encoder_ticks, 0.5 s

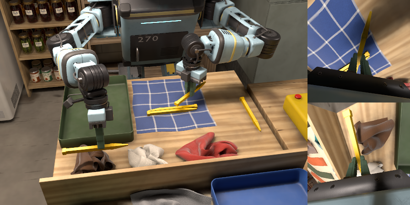R joints 120 29 -78 57 74 -84 -62, 726 -274 122, 33 -1 -95, -95 0 -33, 12. L joints 113 26 -80 113 87 -99 36, 433 74 62, 0 0 -100, 76 65 0, 11. Torso joints 368. Base. Camera 1441 -201 832, -78 10 -62, 14 99 -1
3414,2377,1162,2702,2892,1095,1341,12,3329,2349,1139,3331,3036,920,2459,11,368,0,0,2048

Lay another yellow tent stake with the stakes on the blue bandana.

3431,2416,1143,2811,2936,1032,1411,6,3329,2268,1126,3265,3019,931,2249,6,367,0,0,2048
